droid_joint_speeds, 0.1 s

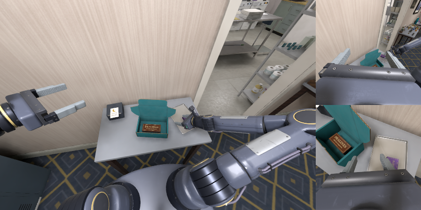R joints 76 44 53 130 29 -10 69, 429 -254 119, 61 37 -70, 54 -84 2, 70. L joints 5 -26 -12 117 53 63 88, 353 204 525, 63 -73 -25, -76 -65 -3, 110. Torso joints 577. Base. Head -12 50. Camera 46 -16 786, 63 -13 -77, -20 -98 0

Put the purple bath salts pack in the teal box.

[0.52, 0.53, 0.23, -0.23, -0.28, -0.32, 0.02, 0.36, 0.00, 0.00, 0.00, 0.00, 0.00, 0.00, 0.00, 0.00, 0.001, 0.000, 0.000, 0.00, 0.00, 0.00]
